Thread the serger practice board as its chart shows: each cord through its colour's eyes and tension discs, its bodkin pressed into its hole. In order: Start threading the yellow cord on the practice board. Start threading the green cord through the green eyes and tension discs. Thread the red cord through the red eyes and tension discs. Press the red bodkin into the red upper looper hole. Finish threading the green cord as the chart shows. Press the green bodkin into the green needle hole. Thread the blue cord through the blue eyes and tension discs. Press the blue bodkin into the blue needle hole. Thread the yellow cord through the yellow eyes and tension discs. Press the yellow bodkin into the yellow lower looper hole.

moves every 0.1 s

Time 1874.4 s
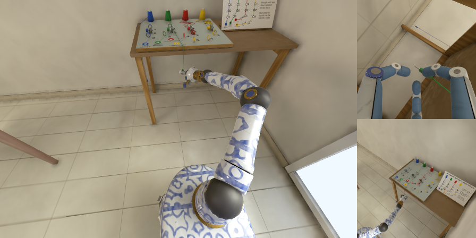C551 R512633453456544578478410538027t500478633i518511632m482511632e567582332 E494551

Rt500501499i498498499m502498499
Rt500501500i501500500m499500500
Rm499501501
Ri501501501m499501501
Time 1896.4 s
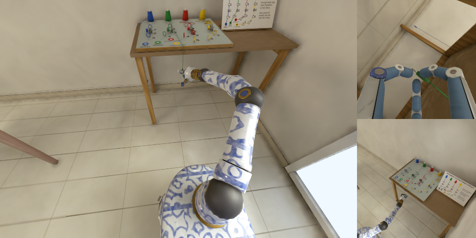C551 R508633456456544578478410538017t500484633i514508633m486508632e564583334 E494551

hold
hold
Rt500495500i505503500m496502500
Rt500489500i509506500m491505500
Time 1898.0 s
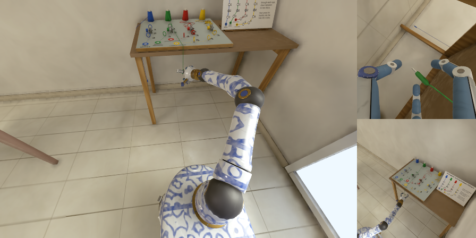C551 R508633456456544578478410538070t500457645i537522646m463521645e564583334 E494551

hold
hold
hold
hold
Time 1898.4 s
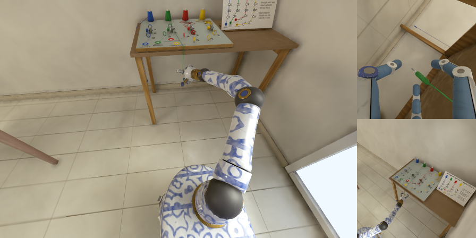C551 R508633456456544578478410538070t500457645i537522646m463521645e564583334 E494551

hold
hold
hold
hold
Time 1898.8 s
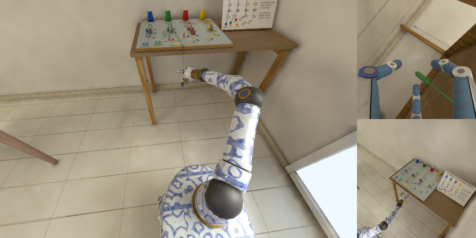C551 R508633456456544578478410538070t500457645i537522646m463521645e564583334 E494551

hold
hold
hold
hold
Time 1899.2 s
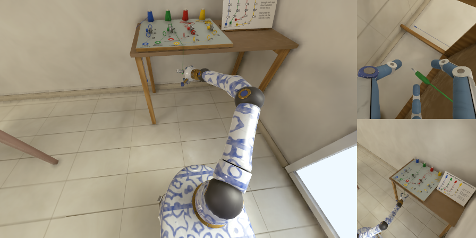C551 R508633456456544578478410538070t500457645i537522646m463521645e564583334 E494551

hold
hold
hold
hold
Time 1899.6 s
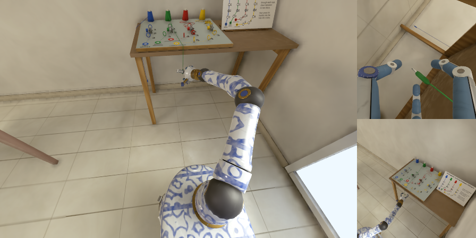C551 R508633456456544578478410538070t500457645i537522646m463521645e564583334 E494551

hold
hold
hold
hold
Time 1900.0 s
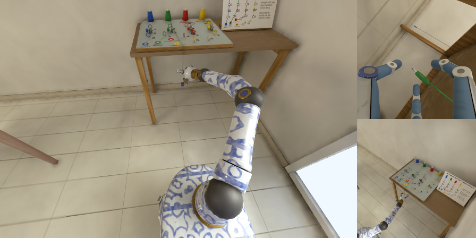C551 R508633456456544578478410538070t500457645i537522646m463521645e564583334 E494551

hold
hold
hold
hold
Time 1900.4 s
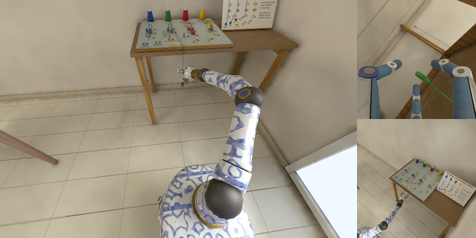C551 R508633456456544578478410538070t500457645i537522646m463521645e564583334 E494551

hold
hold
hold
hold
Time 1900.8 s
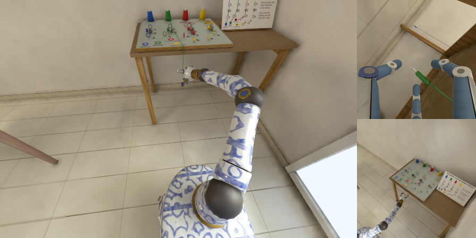C551 R508633456456544578478410538070t500457645i537522646m463521645e564583334 E494551

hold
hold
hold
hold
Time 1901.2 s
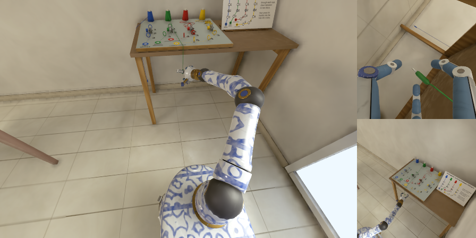C551 R508633456456544578478410538070t500457645i537522646m463521645e564583334 E494551

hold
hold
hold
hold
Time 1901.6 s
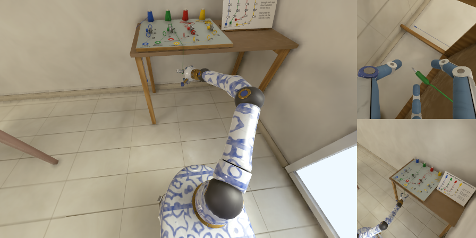C551 R508633456456544578478410538070t500457645i537522646m463521645e564583334 E494551

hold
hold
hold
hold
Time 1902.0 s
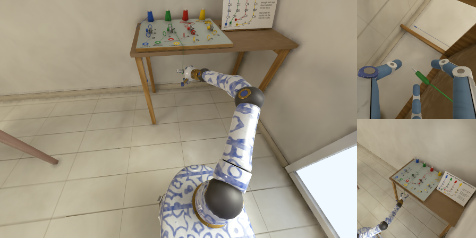C551 R508633456456544578478410538070t500457645i537522646m463521645e564583334 E494551

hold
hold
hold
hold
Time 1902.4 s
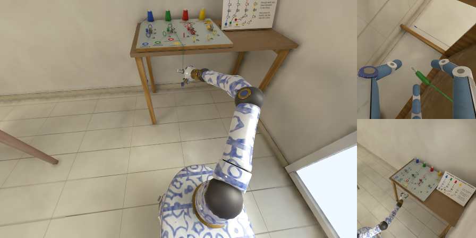C551 R508633456456544578478410538070t500457645i537522646m463521645e564583334 E494551

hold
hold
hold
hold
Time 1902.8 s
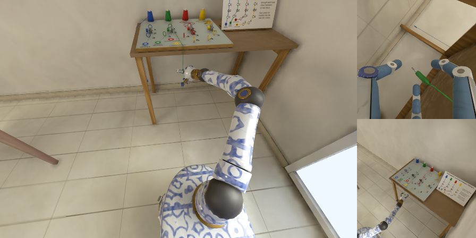C551 R508633456456544578478410538070t500457645i537522646m463521645e564583334 E494551

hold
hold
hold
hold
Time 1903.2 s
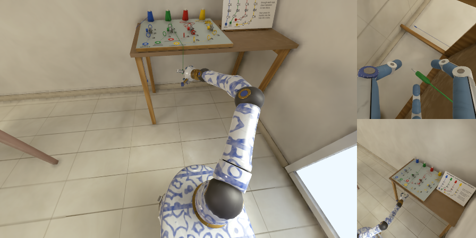C551 R508633456456544578478410538070t500457645i537522646m463521645e564583334 E494551

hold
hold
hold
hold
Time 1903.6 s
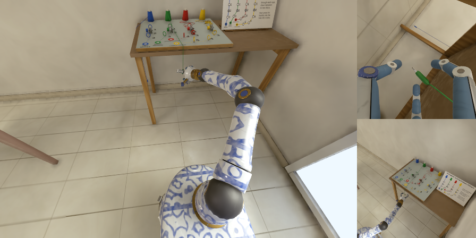C551 R508633456456544578478410538070t500457645i537522646m463521645e564583334 E494551

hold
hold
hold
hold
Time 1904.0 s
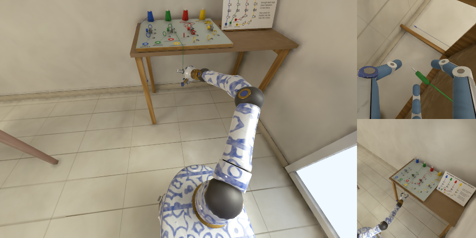C551 R508633456456544578478410538070t500457645i537522646m463521645e564583334 E494551

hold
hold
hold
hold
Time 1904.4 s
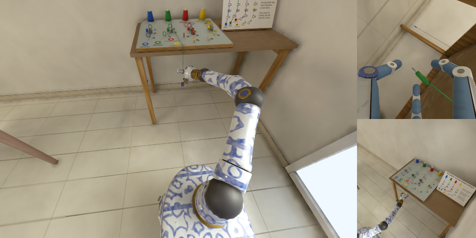C551 R508633456456544578478410538070t500457645i537522646m463521645e564583334 E494551

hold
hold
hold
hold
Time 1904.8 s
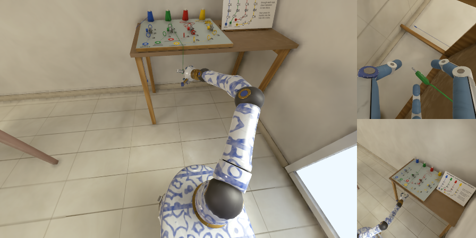C551 R508633456456544578478410538070t500457645i537522646m463521645e564583334 E494551

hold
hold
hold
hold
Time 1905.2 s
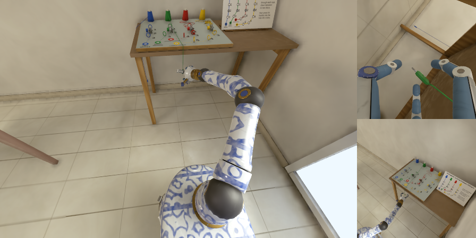C551 R508633456456544578478410538070t500457645i537522646m463521645e564583334 E494551

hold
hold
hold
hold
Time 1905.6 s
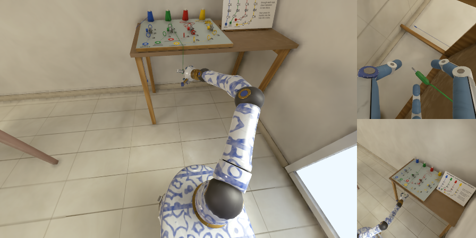C551 R508633456456544578478410538070t500457645i537522646m463521645e564583334 E494551

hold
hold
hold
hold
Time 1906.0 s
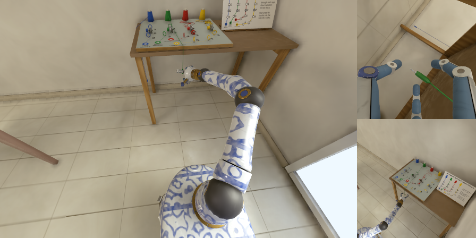C551 R508633456456544578478410538070t500457645i537522646m463521645e564583334 E494551

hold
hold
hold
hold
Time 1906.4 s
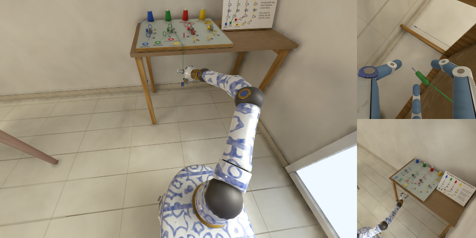C551 R508633456456544578478410538070t500457645i537522646m463521645e564583334 E494551

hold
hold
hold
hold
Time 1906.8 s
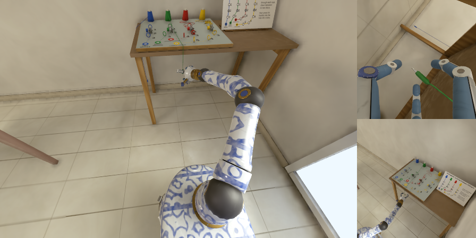C551 R508633456456544578478410538070t500457645i537522646m463521645e564583334 E494551

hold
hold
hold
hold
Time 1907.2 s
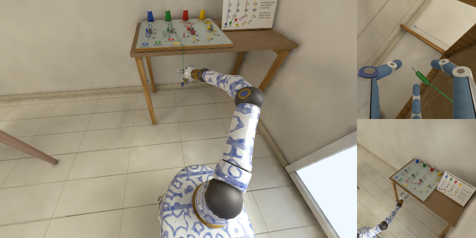C551 R508633456456544578478410538070t500457645i537522646m463521645e564583334 E494551

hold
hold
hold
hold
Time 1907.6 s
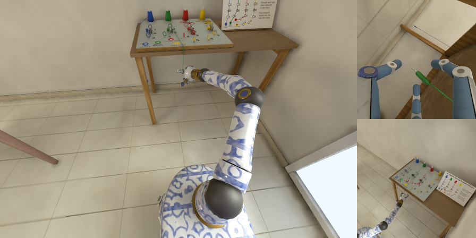C551 R508633456456544578478410538070t500457645i537522646m463521645e564583334 E494551

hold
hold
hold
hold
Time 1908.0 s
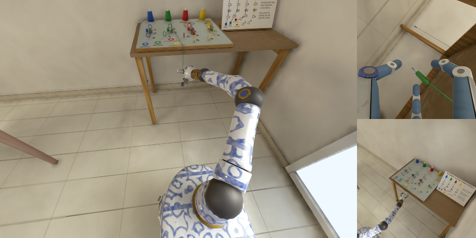C551 R508633456456544578478410538070t500457645i537522646m463521645e564583334 E494551

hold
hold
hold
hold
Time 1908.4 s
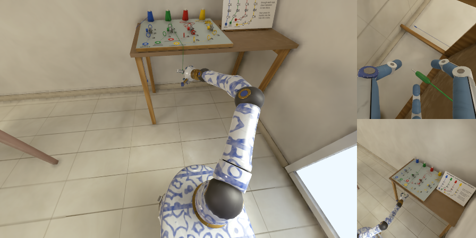C551 R508633456456544578478410538070t500457645i537522646m463521645e564583334 E494551

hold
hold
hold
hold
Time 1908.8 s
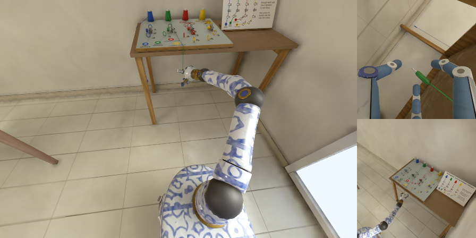C551 R508633456456544578478410538070t500457645i537522646m463521645e564583334 E494551

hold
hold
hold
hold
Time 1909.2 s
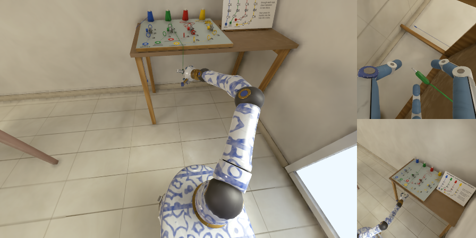C551 R508633456456544578478410538070t500457645i537522646m463521645e564583334 E494551

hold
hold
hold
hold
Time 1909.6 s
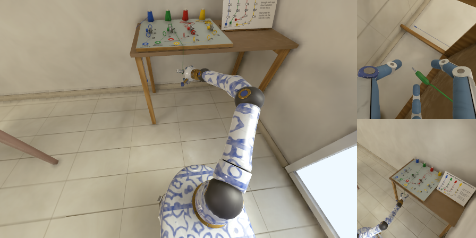C551 R508633456456544578478410538070t500457645i537522646m463521645e564583334 E494551

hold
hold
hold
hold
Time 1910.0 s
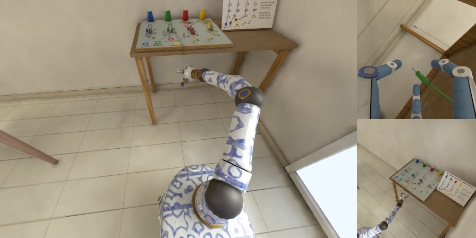C551 R508633456456544578478410538070t500457645i537522646m463521645e564583334 E494551

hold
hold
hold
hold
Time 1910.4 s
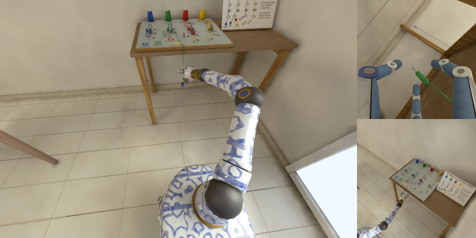C551 R508633456456544578478410538070t500457645i537522646m463521645e564583334 E494551

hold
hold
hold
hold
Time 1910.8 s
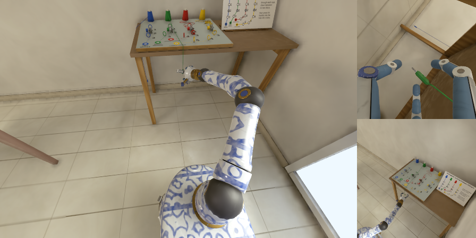C551 R508633456456544578478410538070t500457645i537522646m463521645e564583334 E494551

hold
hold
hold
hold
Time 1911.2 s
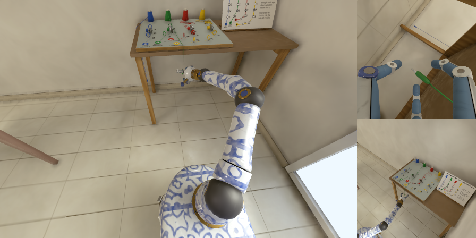C551 R508633456456544578478410538070t500457645i537522646m463521645e564583334 E494551

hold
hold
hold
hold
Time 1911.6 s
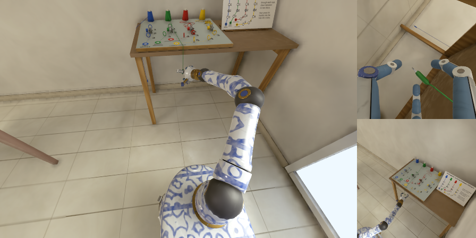C551 R508633456456544578478410538070t500457645i537522646m463521645e564583334 E494551

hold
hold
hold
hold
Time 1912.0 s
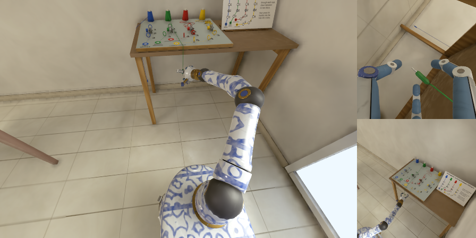C551 R508633456456544578478410538070t500457645i537522646m463521645e564583334 E494551

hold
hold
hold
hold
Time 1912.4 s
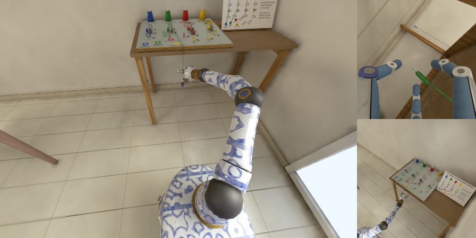C551 R508633456456544578478410538070t500457645i537522646m463521645e564583334 E494551

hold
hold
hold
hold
